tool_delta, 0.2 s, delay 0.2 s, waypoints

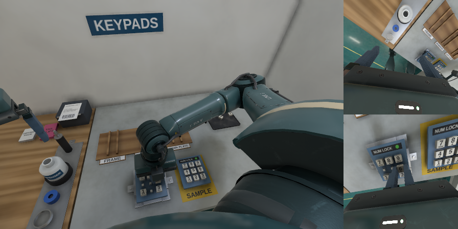R -46 484 230, 0 100 0, 97 0 23, 17. L -338 268 188, 0 100 0, 78 0 62, 110. Base. Head -39 42. Camera 541, 0 67 74, 100 0 0

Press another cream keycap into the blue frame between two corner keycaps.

R500500514500500500492 L500500500 B500500500
